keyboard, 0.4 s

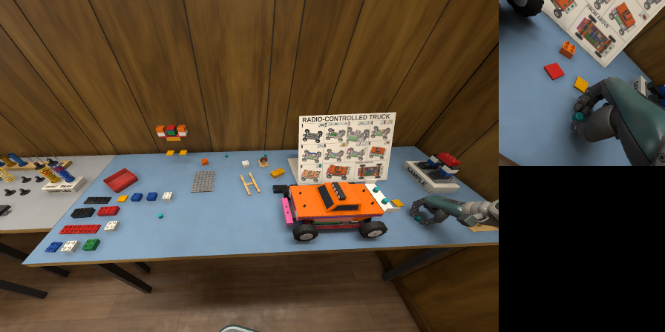R 628 559 326, -1 100 4, -16 -4 99, 16, tips 15 31 125, 24 62 126, 6 63 126, -10 40 66, -21 39 59. Base. Camera 1396, 0 67 74, 100 0 0

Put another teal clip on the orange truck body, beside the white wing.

> x16 thumb 0 2 0 index 0 -1 0 middle 0 -3 0
